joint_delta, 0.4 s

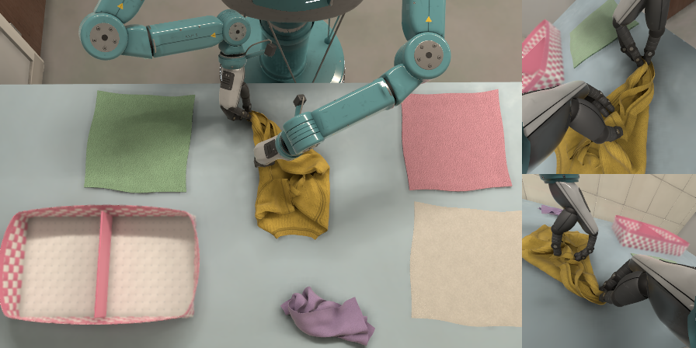R joints 83 37 -116 138 11 -95 148, 406 -112 806, 22 34 -91, 87 -49 4, 0, tips 14 40 125, 21 50 126, 4 48 125. L joints 85 7 -89 70 82 -66 -14, 511 -30 808, -11 30 -95, -21 93 31, 32, tips 15 -23 124, 21 -71 125, 4 -70 125. Torso joints 241. Base. Camera 856 -67 2042, -23 -1 -97, -1 100 0

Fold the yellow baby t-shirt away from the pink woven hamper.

Rt505534483i497477489m501491495 L502500494495506506494490t500494500i500504500m500505500
